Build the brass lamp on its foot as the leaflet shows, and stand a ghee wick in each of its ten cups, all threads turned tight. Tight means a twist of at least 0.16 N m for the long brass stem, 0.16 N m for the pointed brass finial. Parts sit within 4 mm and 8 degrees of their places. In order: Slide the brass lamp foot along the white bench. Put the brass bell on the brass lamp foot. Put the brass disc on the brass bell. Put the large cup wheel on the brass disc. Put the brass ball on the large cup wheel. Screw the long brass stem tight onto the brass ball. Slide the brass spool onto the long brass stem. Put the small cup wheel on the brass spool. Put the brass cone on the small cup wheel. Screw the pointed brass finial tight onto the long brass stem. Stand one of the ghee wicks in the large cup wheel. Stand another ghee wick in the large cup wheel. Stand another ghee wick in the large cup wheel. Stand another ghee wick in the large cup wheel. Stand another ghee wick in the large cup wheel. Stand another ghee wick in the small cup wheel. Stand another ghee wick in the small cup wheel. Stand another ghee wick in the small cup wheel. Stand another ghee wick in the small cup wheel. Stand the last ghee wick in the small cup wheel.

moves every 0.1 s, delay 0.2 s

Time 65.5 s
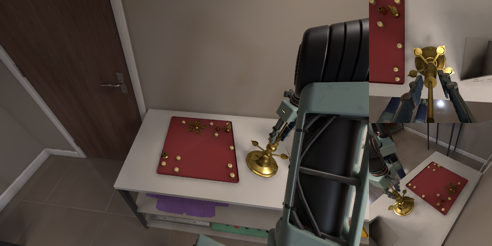C544 R606626359500600500592500538040e554518299

R501500500500446500500
R500500499500446501500
R500500500500446501500
R500500500500446500500
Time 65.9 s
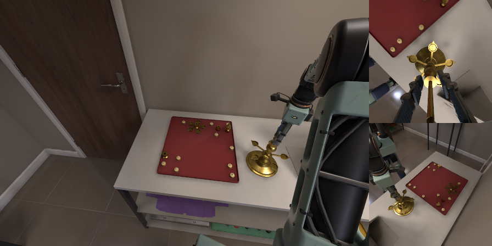C544 R606626359500600500536500593040e559517296

R500500500500447500500
R500500500500446500500
R501500500500446500500
R500500500500447500500
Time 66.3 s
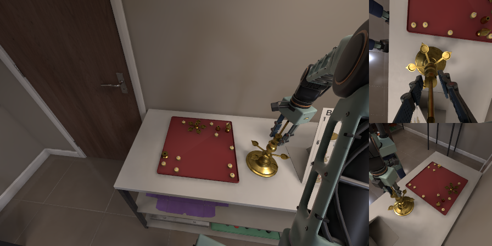C544 R606626359500600500456500590040e564516293

R500500500500446500500
R500500500500446500500
R500500500500446500500
R500500500500446500500
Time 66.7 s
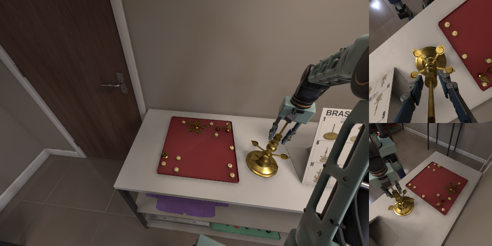C544 R606626359500600500405500531040e569516290

R500500500500447500500
R500500500500446500500
R500500500500447500500
R500500500500446500500
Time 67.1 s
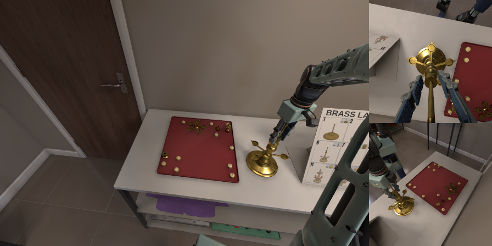C544 R606626359500600500418501443040e574516288

R500500500500447500500
R500500500500446500500e508501497
R500500500500446500500
R499500500500447500500
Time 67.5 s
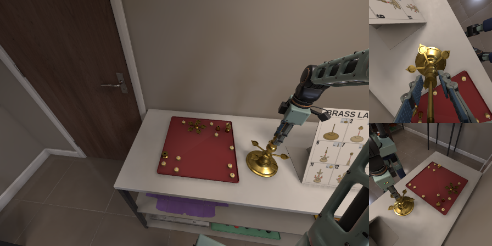C544 R606626359500600500475501403040e578517286

R500500500500450500460
R500500500500468500500
hold
hold
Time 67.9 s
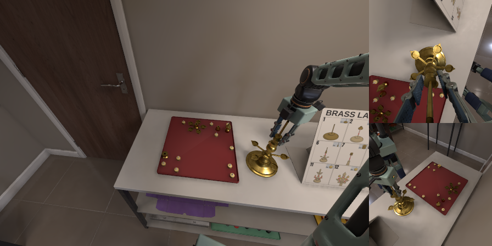C544 R606626359500600500541500409028e582518284

R500500499500504500500
R500501499500524500500
R500501499500545500500
R500501499500556500500
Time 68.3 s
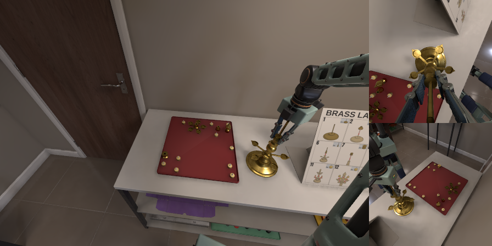C544 R606626359500600500528500404027e581518284

R500501499500557500500
R500501500500558500500
R500501500500557500500
R500500500500557500500
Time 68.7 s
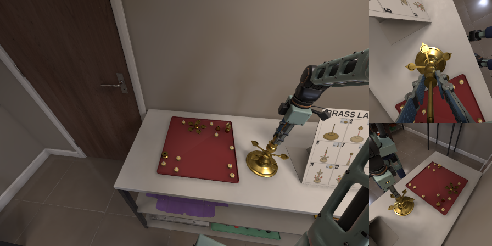C544 R606626359500600501447501415027e576516287

R500500500500557500500
R500500500500557500500
R500500500500556500500
R501501500500558500500
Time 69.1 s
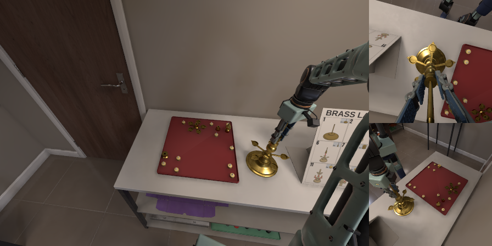C544 R606626359500600501401501484027e571516289

R501501500500558500500
R501501500500556501500
R501501500500557501500
R501500500500556500500
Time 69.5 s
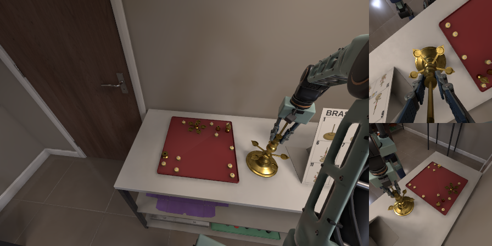C544 R606626359500600500424500565027e566516292

R501500500500557500500
R501500500500557500500
R502500500500558500500
R502500499500557500500
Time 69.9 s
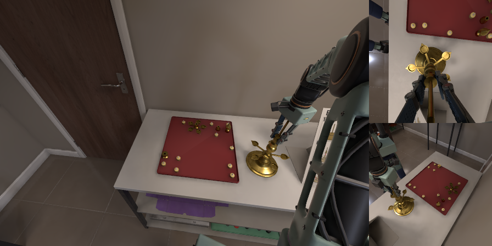C544 R605626359500600500499500600027e561517295

R501500499499556499500
R501500499499557499500
R501500499499557500500
R501500499500557500500
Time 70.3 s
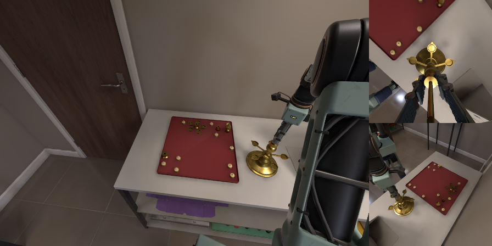C544 R605626359500600501582500558027e556518298

R501500499500553500500
R501500499499533500500
R501500499499512500500
hold
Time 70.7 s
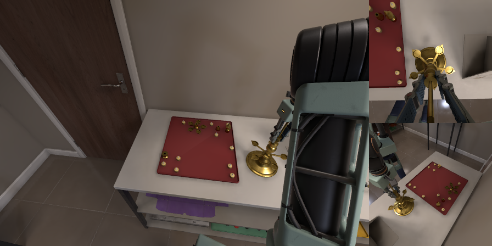C544 R606626359500600501600500501027e551520301

hold
R501500499500499500513
hold
R500500499
